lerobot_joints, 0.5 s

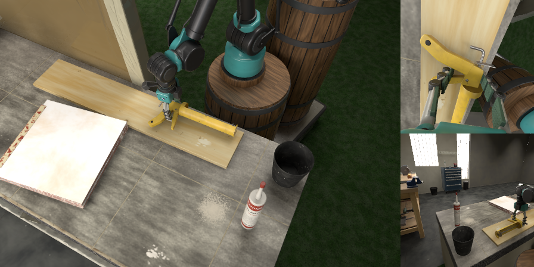R joints 5 14 148 -2 98 66, 590 -78 64, -14 -2 -99, -93 -33 14, 63. Camera 1102 529 1074, -41 -38 -83, -68 73 1
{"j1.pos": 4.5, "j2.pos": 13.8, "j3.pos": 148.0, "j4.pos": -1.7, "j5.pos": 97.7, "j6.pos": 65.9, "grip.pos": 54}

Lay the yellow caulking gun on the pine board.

{"j1.pos": 4.6, "j2.pos": 16.6, "j3.pos": 151.3, "j4.pos": -1.6, "j5.pos": 97.9, "j6.pos": 65.9, "grip.pos": 67}
